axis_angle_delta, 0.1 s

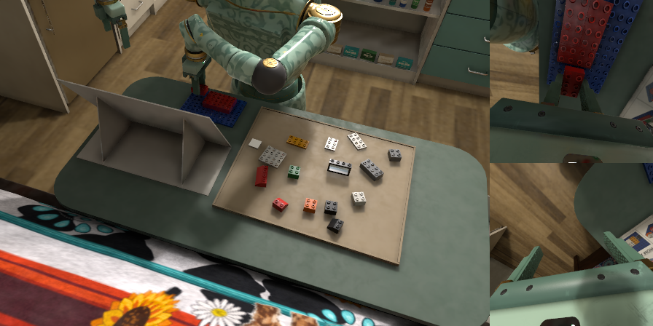R 455 -332 183, 0 0 -100, 35 94 0, 110. L 408 -58 57, 1 1 -100, 99 14 1, 30. Base. Camera 1272 590 957, -56 -31 -77, -50 87 2

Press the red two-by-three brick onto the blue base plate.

right position: 0.0 0.0 0.0
left position: 0.0 0.0 0.0; rotation: -0.97 0.19 0.16 0.2; gripper: 0.0
base: 0.0 0.0 0.0
